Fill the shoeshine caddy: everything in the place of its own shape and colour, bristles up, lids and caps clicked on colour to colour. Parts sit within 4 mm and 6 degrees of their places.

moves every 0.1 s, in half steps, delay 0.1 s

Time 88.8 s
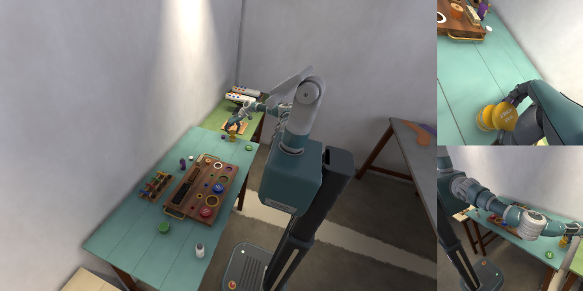C539 R537720555500600500401500487047t515515624i524578625m506577625r490543555l478542551e603644497

R503500498
hold
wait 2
R503508480
R505518466503500500500
R505518474
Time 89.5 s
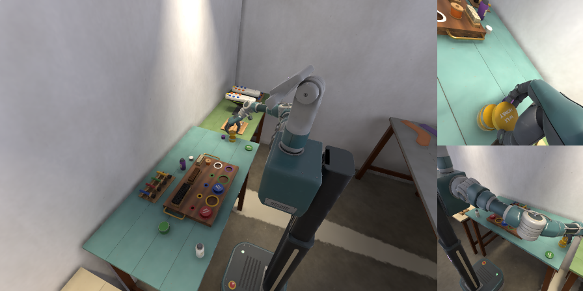C539 R537721554500600500401500487047t515515624i524578625m506577625r490543555l478542551e603643497

R502514489
R500514497
R500514497
R502512496
R502510496
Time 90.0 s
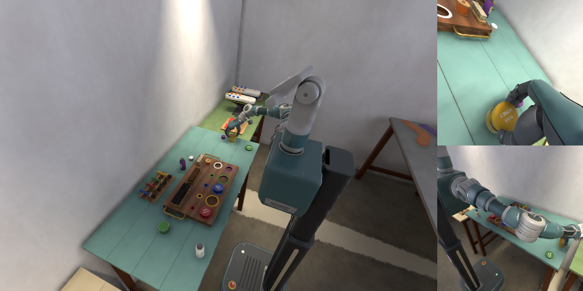C539 R537726551500600501401500487047t515515624i524578625m506577625r490543555l478542551e605644496

R502506496
hold
hold
R504508495t503531493i498484497m500485496r500500501
R504516492t505546483i497476494m500477492l500500501
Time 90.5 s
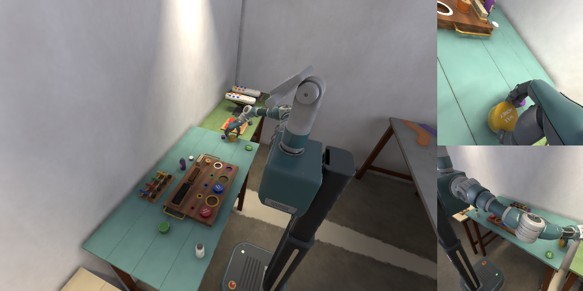C539 R537727551500600501401500487047t515515624i524578625m506577625r490543555l478542551e604646496

R507524490t506552478i497472492m499474490
R506532488i497472492m499473490
R506534488t507552478r500500499l501500500
R507532490
hold
